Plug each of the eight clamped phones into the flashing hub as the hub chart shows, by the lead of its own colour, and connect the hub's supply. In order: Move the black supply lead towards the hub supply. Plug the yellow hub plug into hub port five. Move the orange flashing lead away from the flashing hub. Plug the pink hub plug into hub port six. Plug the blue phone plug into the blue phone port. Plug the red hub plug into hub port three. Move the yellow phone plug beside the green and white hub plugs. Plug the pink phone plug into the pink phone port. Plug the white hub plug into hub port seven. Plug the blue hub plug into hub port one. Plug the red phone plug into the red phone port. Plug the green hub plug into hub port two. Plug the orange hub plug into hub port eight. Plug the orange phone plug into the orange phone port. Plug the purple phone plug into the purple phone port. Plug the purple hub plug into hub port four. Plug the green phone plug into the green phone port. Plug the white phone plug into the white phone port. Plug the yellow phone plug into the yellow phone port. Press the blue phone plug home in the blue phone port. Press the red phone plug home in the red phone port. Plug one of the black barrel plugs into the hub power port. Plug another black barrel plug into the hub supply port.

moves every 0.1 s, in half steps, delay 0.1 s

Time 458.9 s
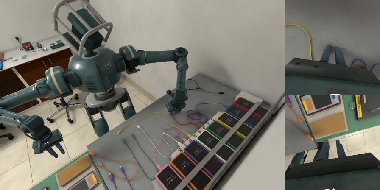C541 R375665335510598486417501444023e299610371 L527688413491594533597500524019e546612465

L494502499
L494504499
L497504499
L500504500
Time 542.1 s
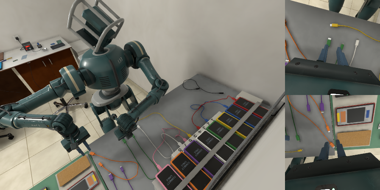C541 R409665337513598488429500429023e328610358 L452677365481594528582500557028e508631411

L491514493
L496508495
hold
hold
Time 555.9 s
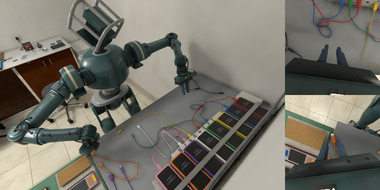C541 R406682346468594511532500595026e349625343 L552665431517594470413500450027e541608523

R495524504500502500500
R498512501
hold
hold
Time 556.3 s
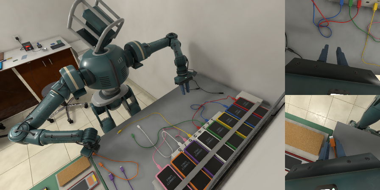C541 R405688347468594511533500594022e348627344 L552665431517594470413500450027e541608523

hold
R500504500
R500508500
R500510500500498500500
R500512500
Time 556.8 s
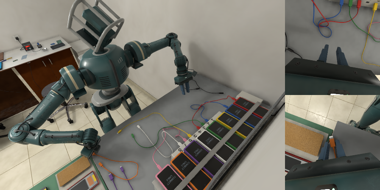C541 R405689347468594511533500594022e348627344 L552665431517594470413500450027e541608523

R500512500
R500512500
R500512500
R500500500
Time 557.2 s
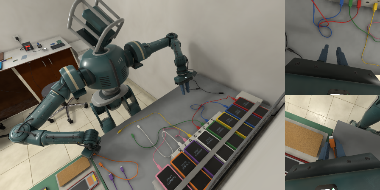C541 R405691347468594511532500595022e348628344 L552665431517594470413500450027e541608523

hold
hold
hold
hold
hold
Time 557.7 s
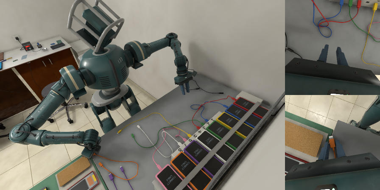C541 R405691347468594511532500595022e348628344 L552665431517594470413500450027e541608523

R500500500500500500478
hold
hold
hold
hold
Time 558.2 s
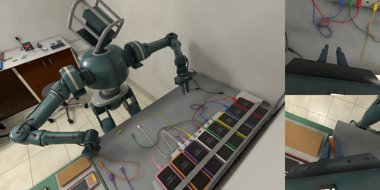C541 R405691347468594511532500595015e348628344 L552665431517594470413500450027e541608523

hold
R502480499500502500500
R508458499500508500500
R529448501500526500500
R553450502500546500500
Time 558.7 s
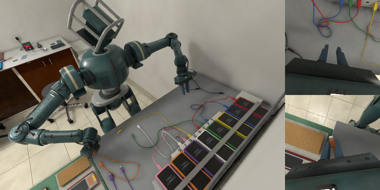C541 R406685347469594512537500593015e348627344 L552665431517594470413500450027e541608523

R569462499500558500500
R574476501500562500500
R575484503500566500500
R572486502500570500500
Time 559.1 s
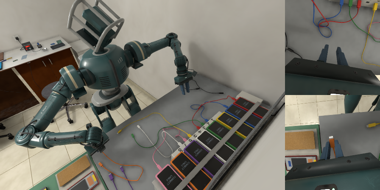C541 R423678348479594526577500564015e360629339 L552665431517594470413500450027e541608523

R570488501500570500500
R567490500500570500500
R564490502500572500500
R564490502500572500500e517500495
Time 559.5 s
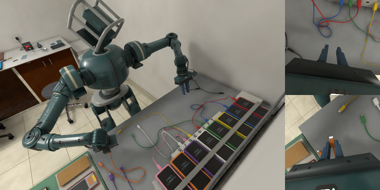C541 R436675348493594533597500523015e365631338 L552665431517594470413500450027e541608523

R562490502500572500500
R561488500500574500500
R559488501500574500500
R559490501500574500500
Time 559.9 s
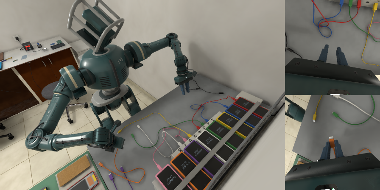C541 R449673348511594532595500469015e369632337 L552665431517594470413500450027e541609523

R560490503500574500500
R561490500500574500500
R561488500500572500500
R559488501500572500500
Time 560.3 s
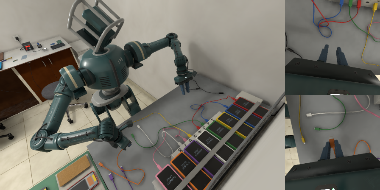C541 R462671348526594522565500424015e373633337 L552665431517594470413500450027e541609523

R562490502500574500500
R562490502500574500500
R564490502500572500500e560500499
R564488502500572500500e570498501
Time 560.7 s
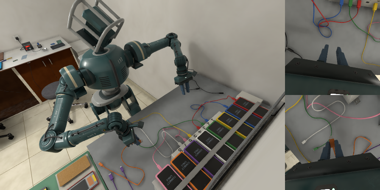C541 R476669349534594505516500401015e383635336 L552665431517594470413500450027e541609523

R565488501500572500500e578500506
R567488500500572500500e585502512
R572486500500570500500e594494517
R576488501500568500500
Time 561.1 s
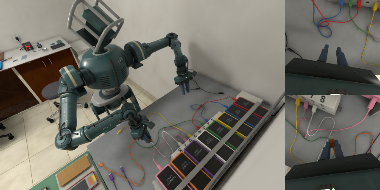C541 R492666349531594486458500409015e405634338 L552665431517594470413500450027e541608523

R581486501499566498500
R585490501499560498500
R585518501500544500500
R580552499500528500500
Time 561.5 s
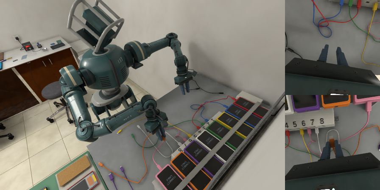C541 R508664350523594475426500433015e422632345 L552665431517594470413500450027e541608523

R551580498499514498500
R521590498
R503572497
R500544496
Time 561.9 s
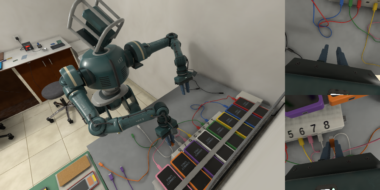C541 R517682349521594473420500440015e431638353 L551665431517594470413500450027e541608523

R503522497
R501512497
hold
hold
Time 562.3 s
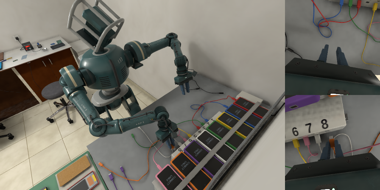C541 R517685349521594473420500440015e431639354 L552665431517594470413500450027e541608523

R502500499
hold
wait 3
R504500500
R508500499
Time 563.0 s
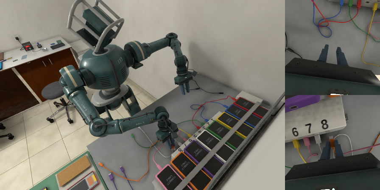C541 R517685348521594473420500439015e431639354 L552665431517594470413500450027e541608523

R510502498501498502500
R508502494
R508500492500500500500e506490500
R505498491
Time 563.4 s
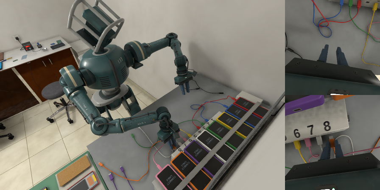C541 R519685348521594473421500439015e434637355 L552665431517594470413500450027e541609523

R505500491
R508500492
R508500492
R507498491
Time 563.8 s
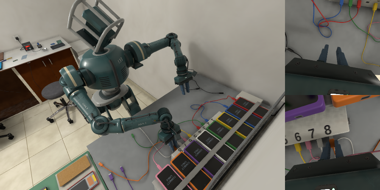C541 R521685346520594473421500439015e435636356 L552665431517594470413500450027e541609523

R508498488
R510498487
R512500486
R513500484
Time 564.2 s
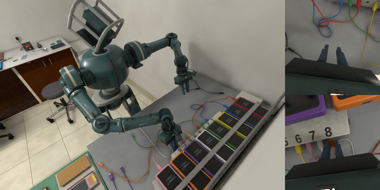C541 R521685345519595474421500439015e435636356 L551665431517594470413500450027e541609523

R514500481
R513498484
hold
R508500488
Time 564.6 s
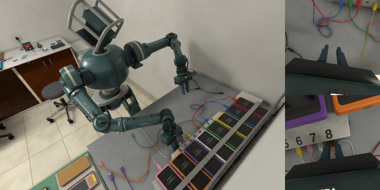C541 R522685344519595475421499439015e437635357 L551664431517594470413500450027e541609523

R505500491
R503500497
R501500497
hold
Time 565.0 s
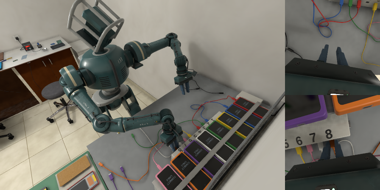C541 R522685344520594474421500439015e436636356 L551665431517594470413500450027e541609523

hold
R500500500500500500500
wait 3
R500500500500500500510
R500500500500500500509
hold
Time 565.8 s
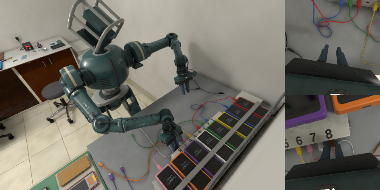C541 R522685344520594473421500439017e436636356 L552665431517594470413500450027e541609523

hold
R498494501
R496474506
R492448508500496500500
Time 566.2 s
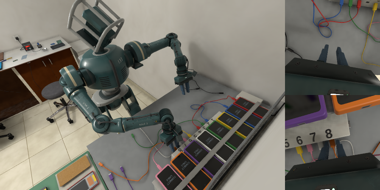C541 R522684345520594473421500439024e435636356 L552665431517594470413500450027e541609523

R489420509500482500500
R476412504500466500500
R449436498500448500500
R427468492500436500500
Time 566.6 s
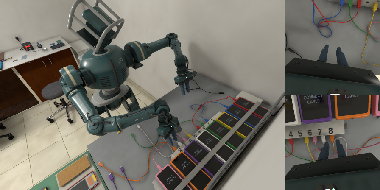C541 R518668346525594477433500426024e432631351 L552665431517594470413500450027e541609523

R419492488500430500500e402506448
R421504488501426502500e402504457
R424510489501424502500
R427512487503424501500
